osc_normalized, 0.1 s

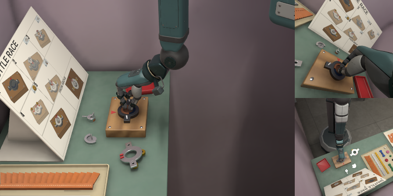R 539 189 56, 13 5 -99, 93 34 14, 0, tips 15 37 125, 16 54 126, 6 44 74. Base. Camera -212 913 861, 54 -59 -60, -75 -65 -4

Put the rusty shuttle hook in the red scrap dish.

[-0.001, 0.000, 0.003, 0.000, 0.000, 0.000, 1.00, 0.000, 0.000, 0.000, 0.000, 0.000, 0.000, 0.000, 0.000, 0.000, 0.000, 0.000, 0.000]
